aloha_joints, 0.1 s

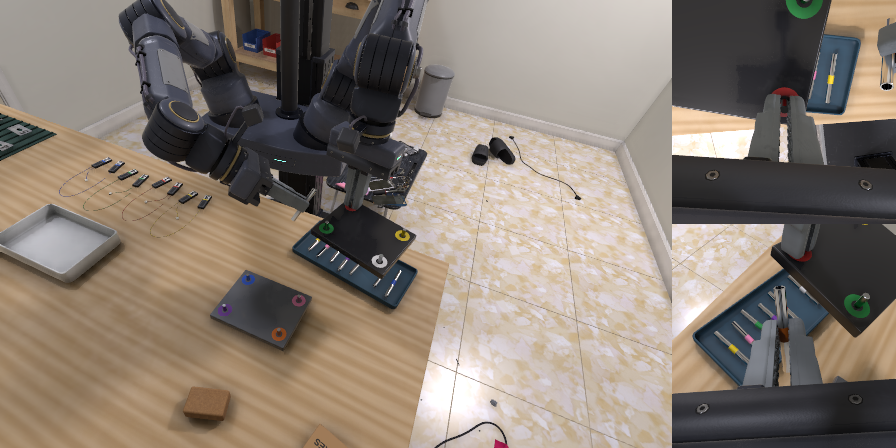R joints -24 70 16 43 25 67 75, 529 256 149, -27 79 -55, 84 47 27, 7. L joints 11 20 3 83 -19 70 -18, 498 344 162, 10 -3 -99, -25 -97 1, 6. Torso joints 424. Camera 967 420 548, -71 -15 -69, -30 95 10
[0.197, 0.345, 0.050, 1.449, -0.337, 1.213, -0.323, 0.05, -0.413, 1.230, 0.287, 0.751, 0.431, 1.171, 1.306, 0.07, 0.424]

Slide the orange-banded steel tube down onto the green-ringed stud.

[0.196, 0.343, 0.050, 1.451, -0.339, 1.211, -0.321, 0.00, -0.359, 1.227, 0.352, 0.805, 0.525, 1.076, 1.312, 0.00, 0.424]
